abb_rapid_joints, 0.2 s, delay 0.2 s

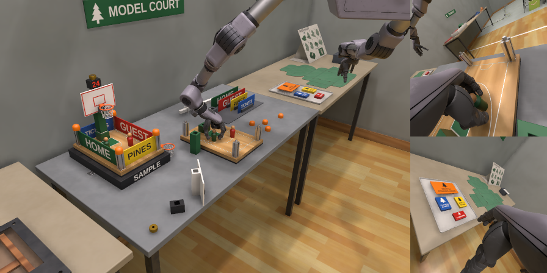R joints 25 -14 54 -20 -43 12, 618 -139 180, 0 0 -100, 100 0 0, 96, tips 15 -12 123, 26 105 124, 5 106 125, -16 106 122, -40 102 103. L joints -26 44 50 106 -66 -138, 40 524 46, -2 -2 -100, -26 97 -1, 36, tips 15 -21 124, 23 -72 125, 5 -72 125, -11 -40 64, -27 -38 57. Torso joints 718. Base. Camera -1214 376 753, 86 13 -49, 15 -99 1
T_ROB_R: MoveAbsJ [24.9,-13.7,54.2,-19.7,-43.5,11.7], vmax, fine, tool0;
T_ROB_R: g_MoveTo 96.0;
T_ROB_R: Set_thumb [15.0,-12.0,123.1];
T_ROB_R: Set_index [25.9,105.4,124.4];
T_ROB_R: Set_middle [5.0,106.3,125.3];
T_ROB_R: Set_ring [-16.1,106.2,121.7];
T_ROB_R: Set_little [-39.7,102.0,103.2];
T_ROB_L: MoveAbsJ [-25.8,43.6,50.3,105.8,-66.4,-138.4], vmax, fine, tool0;
T_ROB_L: g_MoveTo 36.0;
T_ROB_L: Set_thumb [14.6,-21.1,124.4];
T_ROB_L: Set_index [22.7,-72.2,125.4];
T_ROB_L: Set_middle [5.0,-72.0,125.4];
T_ROB_L: Set_ring [-11.4,-40.4,63.9];
T_ROB_L: Set_little [-27.1,-37.9,57.0];
Set_torso [718.0];
Set_base [0.0,0.0,0.0];

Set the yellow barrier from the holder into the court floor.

T_ROB_R: MoveAbsJ [25.0,-13.8,54.1,-19.8,-43.4,11.7], vmax, fine, tool0;
T_ROB_L: MoveAbsJ [-37.7,50.6,65.5,113.6,-60.5,-132.3], vmax, fine, tool0;
T_ROB_L: g_MoveTo 36.3;
T_ROB_L: Set_thumb [14.7,-21.2,124.5];
T_ROB_L: Set_index [22.9,-71.7,125.4];
T_ROB_L: Set_middle [5.0,-71.5,125.4];
T_ROB_L: Set_ring [-11.4,-40.3,66.1];
T_ROB_L: Set_little [-27.4,-37.6,59.0];
Set_base [-0.2,0.1,0.0];
